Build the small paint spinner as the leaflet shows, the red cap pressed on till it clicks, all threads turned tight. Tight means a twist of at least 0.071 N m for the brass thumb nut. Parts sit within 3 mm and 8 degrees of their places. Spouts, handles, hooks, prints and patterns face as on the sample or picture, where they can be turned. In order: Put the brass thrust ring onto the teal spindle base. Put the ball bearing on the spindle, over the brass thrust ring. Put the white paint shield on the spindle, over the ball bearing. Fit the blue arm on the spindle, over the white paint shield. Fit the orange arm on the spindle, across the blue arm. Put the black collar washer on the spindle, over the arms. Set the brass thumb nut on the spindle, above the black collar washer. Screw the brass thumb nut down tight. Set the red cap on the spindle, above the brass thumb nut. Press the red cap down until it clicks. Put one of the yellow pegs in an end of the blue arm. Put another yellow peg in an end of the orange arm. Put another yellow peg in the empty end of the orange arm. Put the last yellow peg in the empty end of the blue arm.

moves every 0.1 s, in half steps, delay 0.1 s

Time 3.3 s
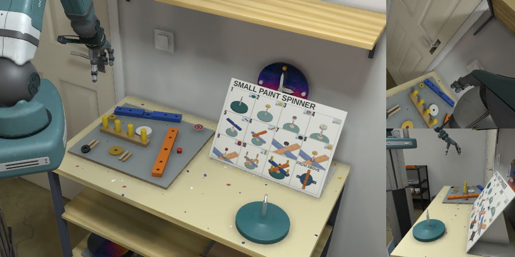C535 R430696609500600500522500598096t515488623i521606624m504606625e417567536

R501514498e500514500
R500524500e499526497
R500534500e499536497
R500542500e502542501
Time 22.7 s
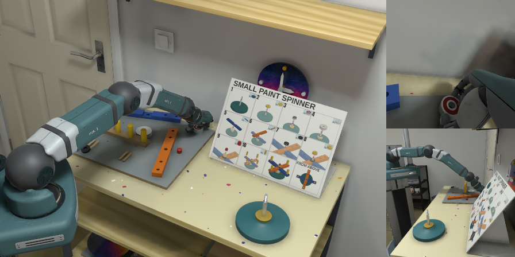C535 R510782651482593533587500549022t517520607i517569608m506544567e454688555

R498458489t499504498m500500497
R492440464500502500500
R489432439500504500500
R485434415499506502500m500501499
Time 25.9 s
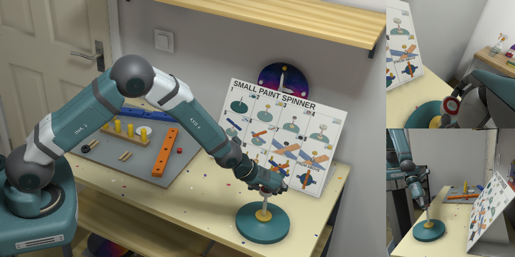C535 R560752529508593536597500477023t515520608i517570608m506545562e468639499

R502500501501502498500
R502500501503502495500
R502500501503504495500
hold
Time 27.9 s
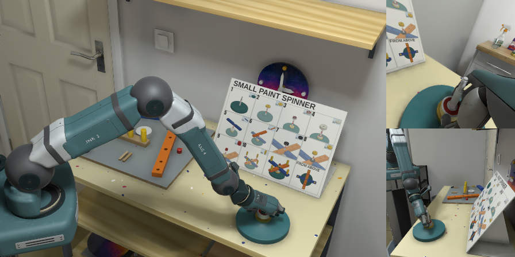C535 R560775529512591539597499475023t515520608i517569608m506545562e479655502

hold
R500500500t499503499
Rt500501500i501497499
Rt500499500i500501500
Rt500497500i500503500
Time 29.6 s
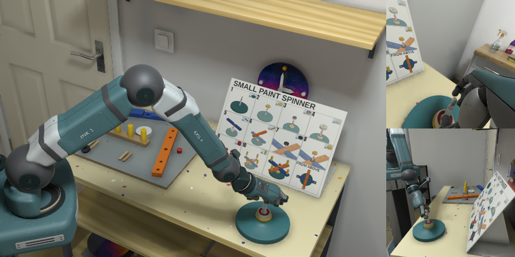C535 R561758529512591539597498474027t516518606i516576608m506543574e470642500

R499444502
R499470502
R500488500
hold
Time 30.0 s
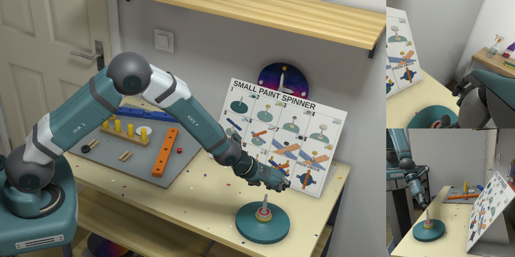C535 R560748529512591539597499475027t516518606i516576608m506543574e467637499

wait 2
Rt501499502i500502503m500500502
Rt502494510i500509512m499502516
Rt501484516i502520517m498517537
Rt497476514i503525512m498548546
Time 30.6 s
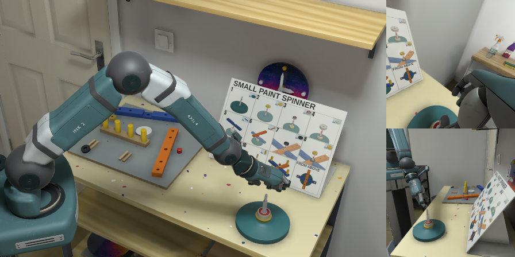C535 R560748529512591539597499475034t517514613i516583617m505543584e467637499

Rt500478507i505515505m499558533
Rt499486501i504506500m500540513
Rt500494499i502503499m500521501
Rm500509499
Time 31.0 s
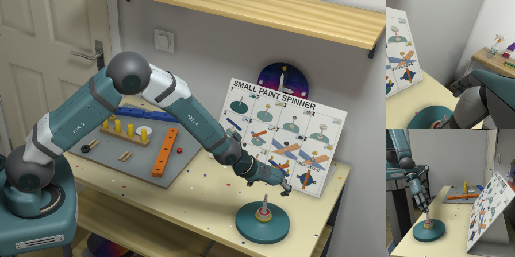C535 R560748529512591539597499475096t516489623i521603625m504599626e467637499

Rt499503501i500499500m500498500
R493492512498496499500t499512501i500490500m500488500
R480484528497492498500
R461482551495484497500t500512500i500492499m500490500
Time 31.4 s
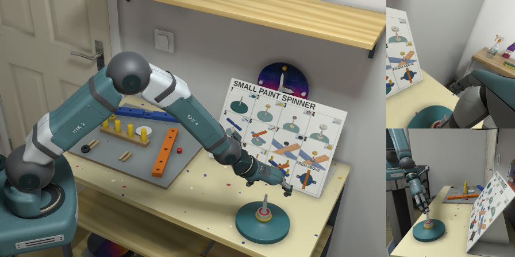C535 R560747530511592538597498476085t515496625i521595627m504596625e465636500

R443486571494478498500t500503500i500499499
R432490585492472497500t500504500i500496500
R429496590492470497500t500504500i500497500
R428500592492470497500t500501500i500499500m500499500
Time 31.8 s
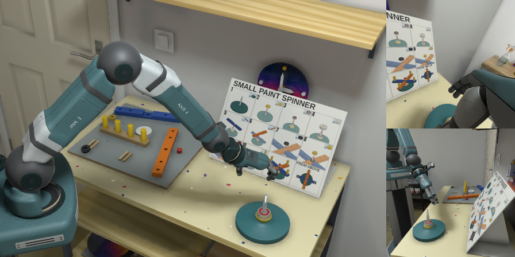C535 R548744545507593535600495493071t515503625i521590625m504589625e459632505

R428500592493470496500t500501500i500499500m500498500
R427502593493468496500m500499500
R427504593493468496500t500503500i500498500
R427504593493468496500t500501500i500499500
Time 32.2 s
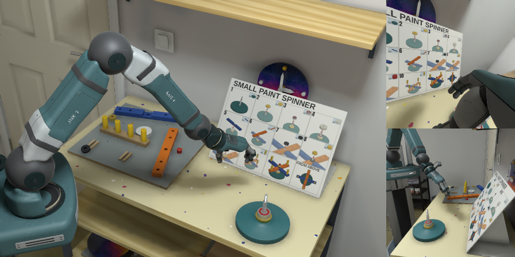C535 R533744563503595531598492516068t515505625i521588625m504588625e453630512

R427504593494468494500
R427506593494468494500i500501500
R427508593494468494500
R427510593494470494500
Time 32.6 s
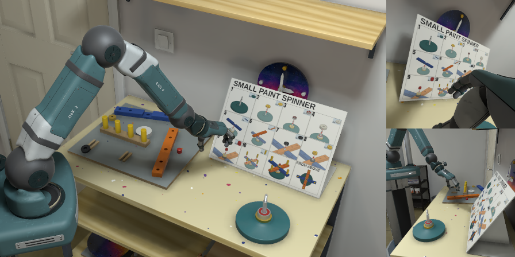C535 R518746581501596526592489538067t515506625i521588625m504588625e449630520

R427510593494470494500
R426512591494470494500
R426514591495470492500
R426514591495470492500
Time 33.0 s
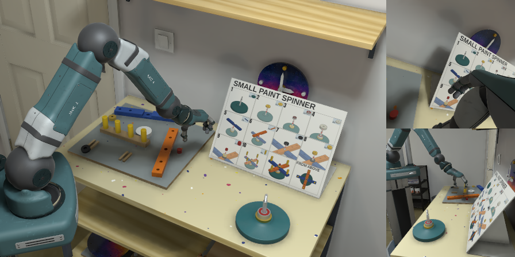C535 R503748600500598522580487558067t515506625i521588625m504588625e444633529

R423516591495470492500
R425518590497470493500
R427520589498472492500
R427522589498472492500
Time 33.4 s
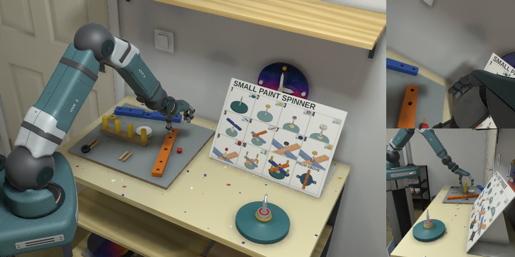C535 R488752618501598519565485574067t515506625i521588625m504588625e440638538

R426524588498472492500
R426530588497474493500
R428534584497474493500
R433542580498476492500
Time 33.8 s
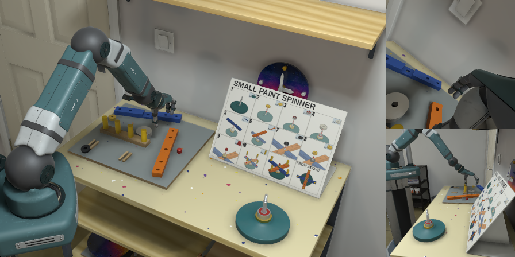C535 R474758636503599516548484586067t515506625i521588625m504588625e435647548

R436552575500478493500
R452554557500484493500
R469552535500490496500
R486534515501496498500
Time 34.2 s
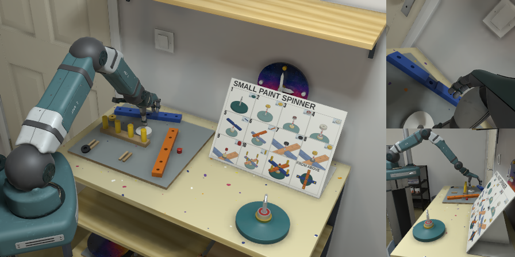C535 R463768650506599516535483592067t515506625i521588625m504588625e432658557

hold
hold
hold
R500506500
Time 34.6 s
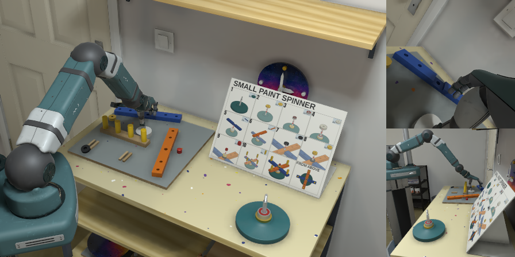C535 R462771651506599516534483593067t515506625i521588625m504588625e432660558

R500512500
R500514500
R502512501
R506508509
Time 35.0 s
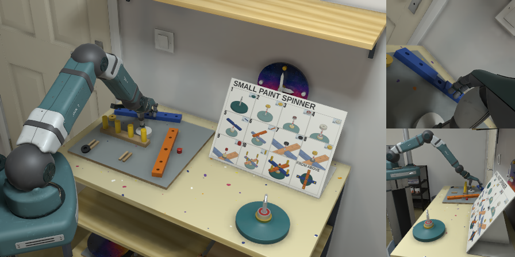C535 R462773651506599516534483593067t515506625i521588625m504588625e432662559

R513502517
R517500522
R518498521500502500500
R510488514
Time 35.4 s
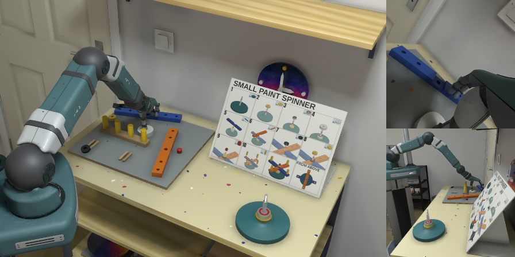C535 R464774655506599516534483593068t515506625i521588625m504588625e433665560

R504480505
R500484500
hold
R500498500
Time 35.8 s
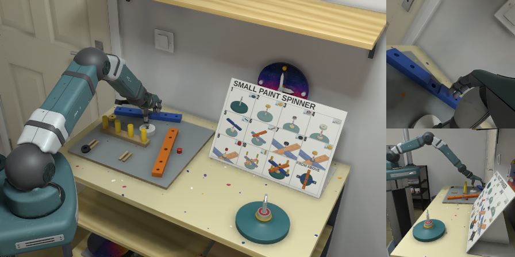C535 R465771656506599516534483592068t515506625i521588625m504588625e433664559

hold
hold
hold
R497492493497500501500
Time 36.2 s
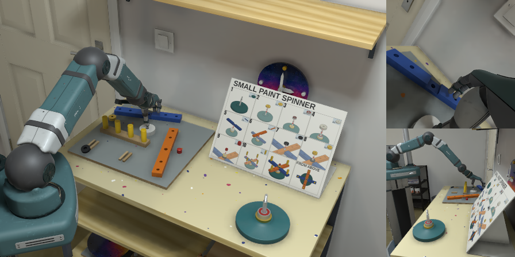C535 R465771656506599516534483592068t515506625i521588625m504588625e433664559

R492484483491500504500
R486484470484500506500
R482492460479500508500
R486506465481500507500
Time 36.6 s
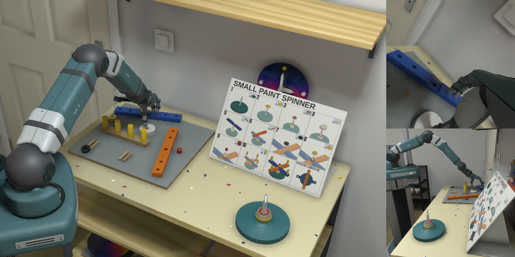C535 R463769651503600508535491593068t515506625i521588625m504588625e432659557

R492512476488500504500
R494512487492500502500
hold
R500500500
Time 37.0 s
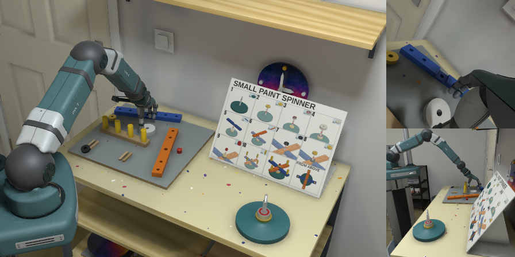C535 R461771647500600500535500594068t515506625i521588625m504588625e432658557

R501500498500500500500
R501502498
R499514497
R498528496
R499536497
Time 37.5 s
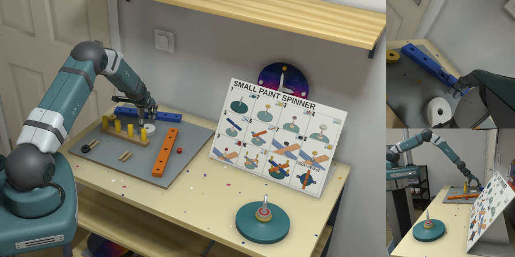C535 R461773646500600500535501594068t515506625i521588625m504588625e432660558

R501534498
R501522498
R500508500
hold
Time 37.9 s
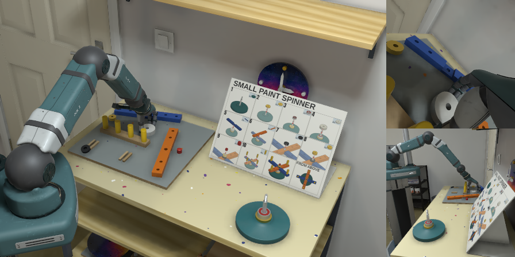C535 R461778646500600500535500594068t515506625i521588625m504588625e433663559

hold
Rt500504500i500495500m500495500
hold
Rt500504500i500495500m500495500
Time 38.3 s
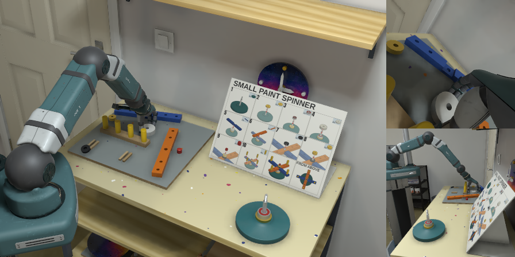C535 R461779646500600500535500594061t515508625i521585625m504584625e433663559

Rt500504500i500495500m500495500
Rt500504500i500495500m500495500
Rt500499500i500495500m500498500
Rt500503500i500499500
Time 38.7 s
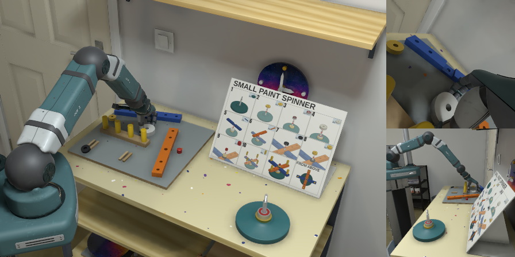C535 R461778646500600500535500594056t515509625i521581626m504581626e433663559

Rt500509499i500497499m500498499
Rt501515499i500494499m500497499
Ri500493499m500496499
Rt501514499i500490499m500494499
Rm500493499
R500496500
R501480498m500494499
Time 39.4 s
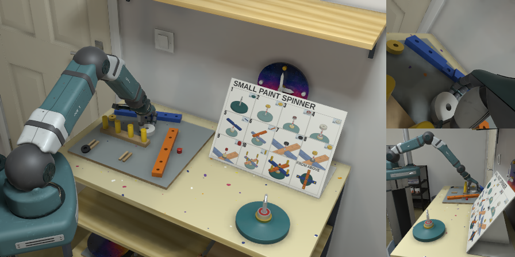C535 R461779646500600500535500594054t515511624i521580625m504580625e433663559

R506462494500502500500
R528442482500506500500
R550432465500510500500
R570434452500514500500
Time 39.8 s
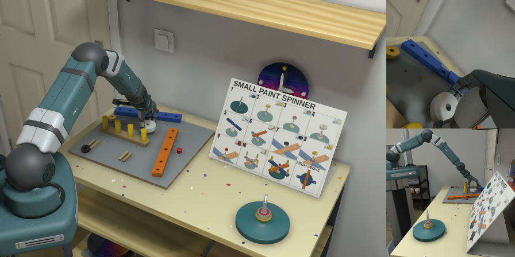C535 R464770644500600500537500593054t516511624i521580625m504580625e434655554

R581444443500516500500
R587456437500518500500
R590462432500518500500
R591468427500520500500
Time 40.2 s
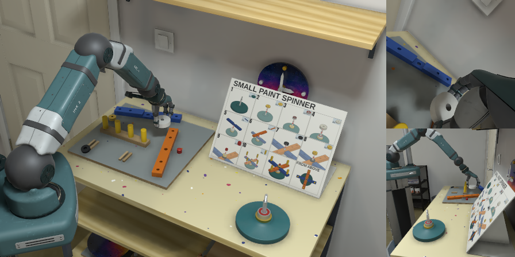C535 R481759632500600500548500588054t516511624i521580625m504580625e440646546

R590470425497520501500
R589474423497520501500
R588476421500520500500
R585480419500520500500
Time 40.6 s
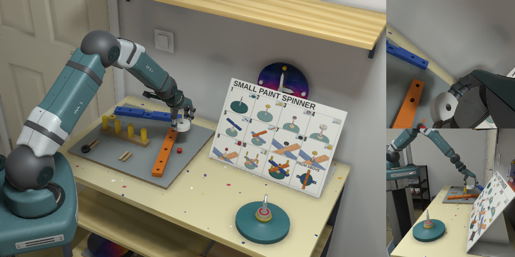C535 R499753617499600500560500580054t516511624i521580625m504580625e446641537

R584480416500520500500
R581482414498520499500
R580484411500520500500
R578484410500520500500
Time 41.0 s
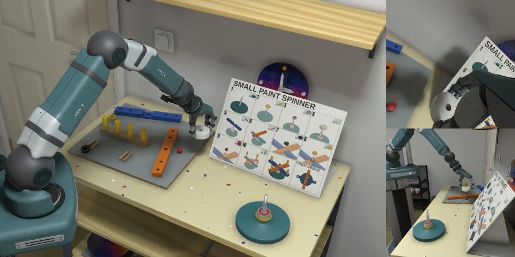C535 R516749600499600500571500570054t516511624i521580625m504580625e451638529

R576486406500520500500
R573488404500520500500
R569490402500522500500
R567492401500520500500
